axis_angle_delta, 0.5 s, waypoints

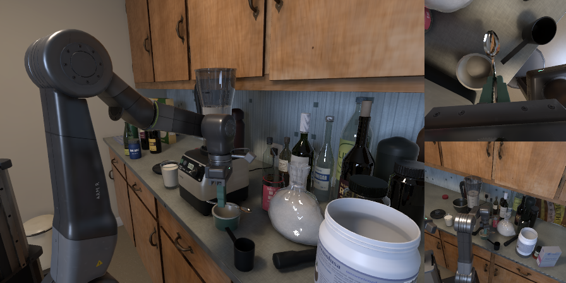R 296 304 107, 2 -5 -100, -9 -99 5, 6. Camera 384 -287 450, -18 95 -25, 98 18 -3

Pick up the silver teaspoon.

position: -3.2 1.4 0.7; rotation: 0.01 0.38 0.93 31.5; gripper: 0.4
